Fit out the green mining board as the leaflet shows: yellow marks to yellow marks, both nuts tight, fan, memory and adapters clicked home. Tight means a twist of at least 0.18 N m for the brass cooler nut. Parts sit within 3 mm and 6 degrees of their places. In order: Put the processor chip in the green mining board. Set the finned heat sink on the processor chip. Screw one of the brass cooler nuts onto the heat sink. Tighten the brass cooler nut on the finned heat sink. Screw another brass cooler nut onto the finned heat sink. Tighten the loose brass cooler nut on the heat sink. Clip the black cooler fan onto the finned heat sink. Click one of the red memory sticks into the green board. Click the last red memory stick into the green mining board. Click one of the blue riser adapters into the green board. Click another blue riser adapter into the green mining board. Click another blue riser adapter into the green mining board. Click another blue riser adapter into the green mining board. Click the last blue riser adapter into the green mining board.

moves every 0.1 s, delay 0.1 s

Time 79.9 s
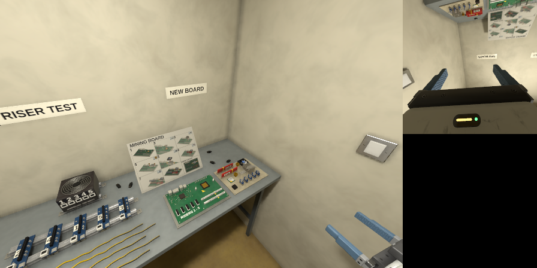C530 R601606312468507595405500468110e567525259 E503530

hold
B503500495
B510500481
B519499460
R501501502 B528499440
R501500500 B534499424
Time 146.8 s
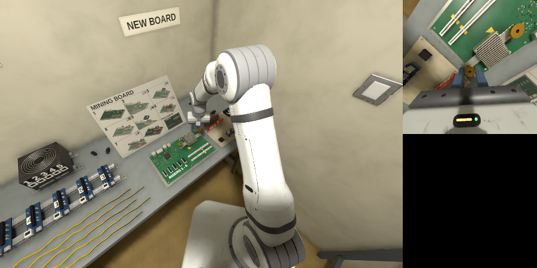C551 R497660385499600500400500491026e522539320 E511551

R500500499500500500500
hold
hold
R500501500
R500502500
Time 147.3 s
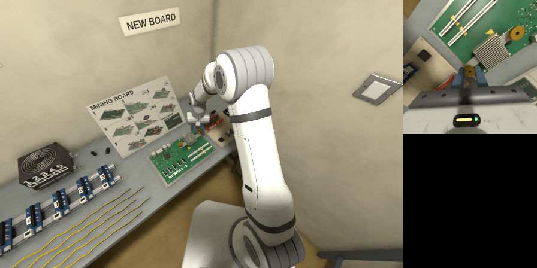C551 R496661385500600500400500490026e521540321 E511551

R500504500
R500505500501500500500
R500505499
R500504499500504500500
R500503500500525500500
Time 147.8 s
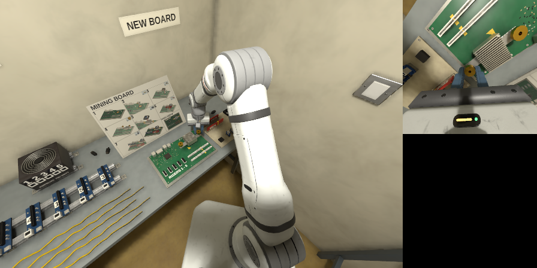C551 R496663385500600500400500490026e521540322 E511551

R500500500500548500500
R500500500500560500500
R500500500500563501500
R500500500500563501500
R500500500500563501500
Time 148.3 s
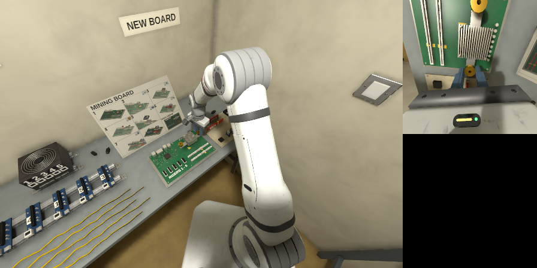C551 R497663385500600501429500570026e521541322 E511551

R500500500500563501500
R500500500500563500500
R500500500500563500500
R500500500500563501500
R500500500500564501500
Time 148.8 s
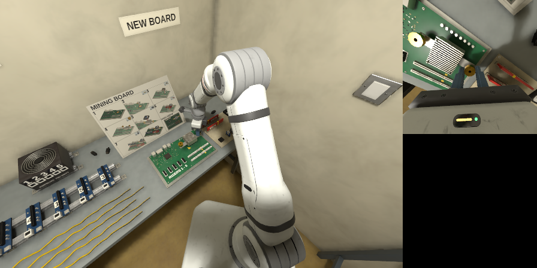C551 R497663385500600501531499595026e521541322 E511551

R500500500500564501500
R499500500500563501500
R499500500500563501500
R499500500499563501500
R499500500499563501500
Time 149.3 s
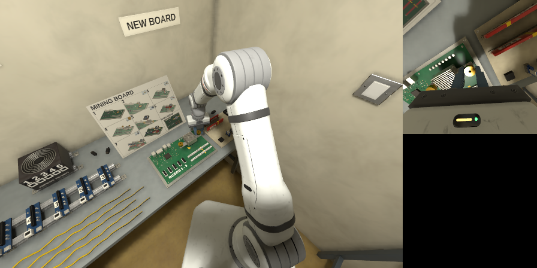C551 R497664385501600500600499504026e521541322 E511551

R499500500500563501500
R499500500500563501500
R500500501500563501500
R500500501500563501500
R500500501500563501500
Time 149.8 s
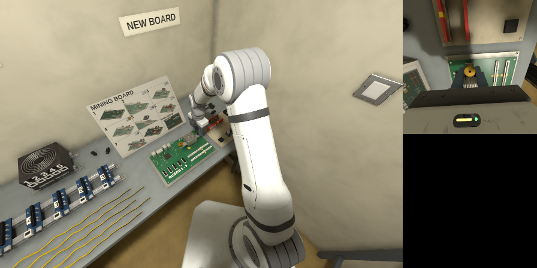C551 R496664385500600500558500418026e521541322 E511551

R500500501500564500500
R500500501500564500500
R500500501500563500500
R500500501500563500500
R500500501500559500500
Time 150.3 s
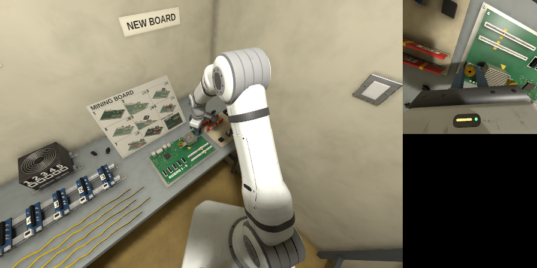C551 R496664385500600500443500418026e521541322 E511551

R500500500501539500500
hold
hold
R500500500500500500500
R500500500500499500510
R500499500500494500505
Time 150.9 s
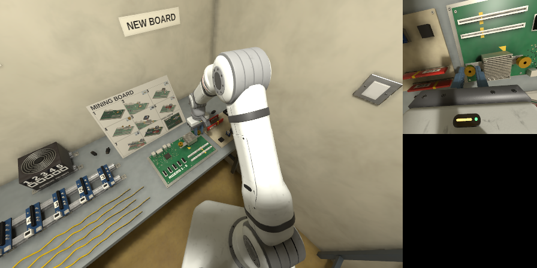C551 R496664385500600500419500442026e521541322 E511551

R500499500500486500500
R500499500500467500500
R500500500500450500500
R500500500500440500500
R500500500500439500500
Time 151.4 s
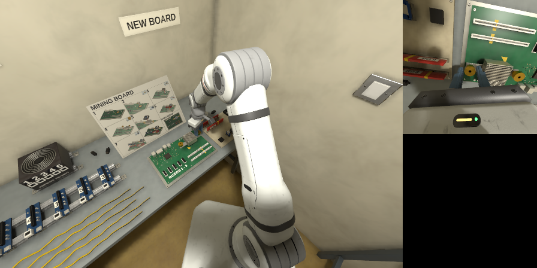C551 R496663385500600500450500414031e521541322 E511551

R500500499500438500500
R500500499500438500500
R500500499500438500500
R500499500501438500500
R500500500501438499500
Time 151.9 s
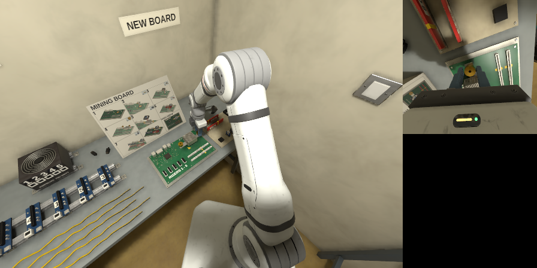C551 R496664385500600500553500415031e521541322 E511551

R500500500500438499500
R500500500500438499500
R501499500500438500500
R501499499500438500500
R500500500500438500500
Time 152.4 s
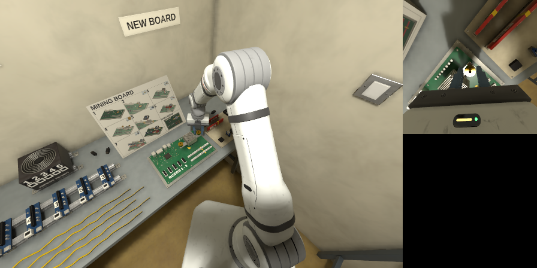C551 R497663385500600500598500518031e521541322 E511551

R500500500500438500500
R500500500500438499500
R500500500501438499500
R500500500501438500500
R500500500500438500500
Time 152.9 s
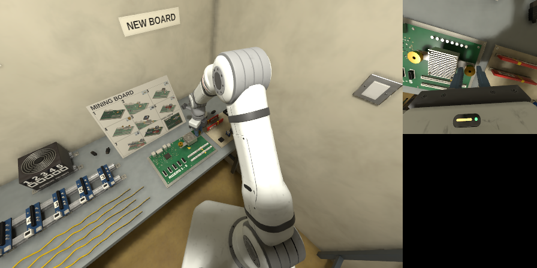C551 R497664385500600500540499592031e521541322 E511551

R501499500500438500500
R500500500500438499500
R500500501500439499500
R500500501500438500500
R500500500500438500500
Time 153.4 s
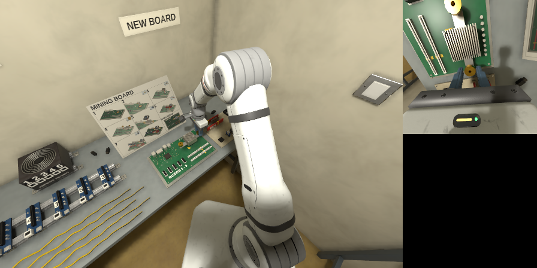C551 R497664385500600500437500578031e521541322 E511551

R500499499501438500500
R499499499501442500500
R499500500500462500500
R500500501
hold
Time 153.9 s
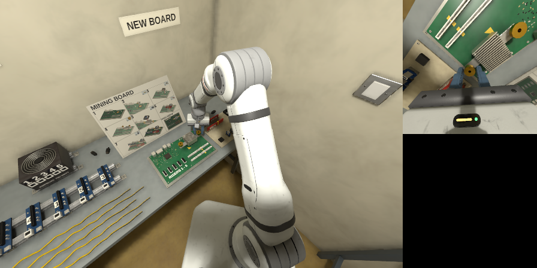C551 R496664385500600500400500493031e521541322 E511551

hold
R500500499500500500500
hold
R500500500500503500491
R500499500500509500500
R500500500500523500500
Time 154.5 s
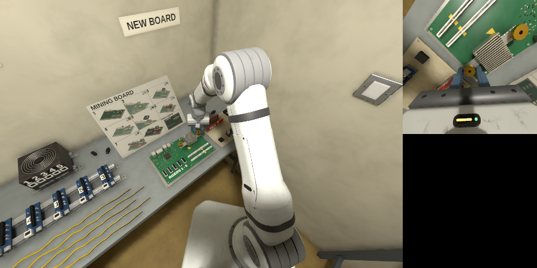C551 R496664385500600500400500493026e521541322 E511551

R500500500500542500500
R500500499500556500500
R500500499500561500500
R500500499500562501500
R500500499500562501500
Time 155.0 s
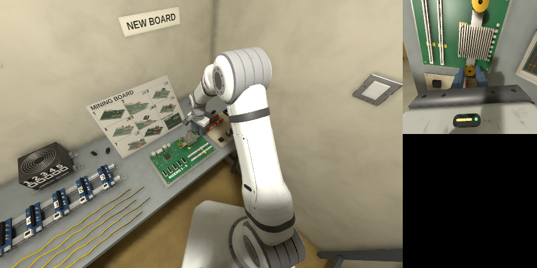C551 R497664385500600501435500576026e521541322 E511551

R499500500500562501500
R499500500500562500500
R499500500500562501500
R499500500500562501500
R499500500500562501500
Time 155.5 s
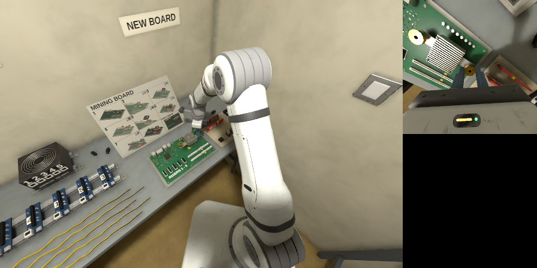C551 R497664385500600500537499593026e521541322 E511551

R499500500500562501500
R499500500500562501500
R499500501500562501500
R499500501500562501500
R499500501500562501500
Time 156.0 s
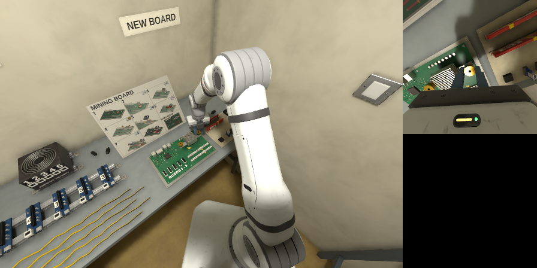C551 R497664385501600500599499510026e521541322 E511551

R499500501500562501500
R499500501500562501500
R500500501500562501500
R500500501500562501500
R500500501501562501500
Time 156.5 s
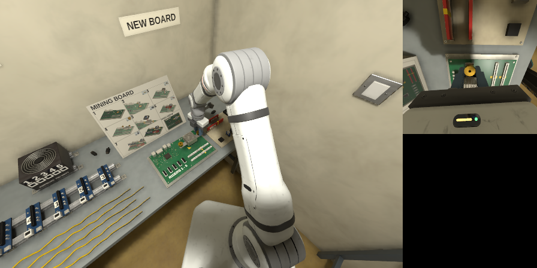C551 R496664385500600499555499417026e521541322 E511551

R500500501501562500500
R500500501500562500500
R501500501500562500500
R501500501500562501500
R501500500500562501500
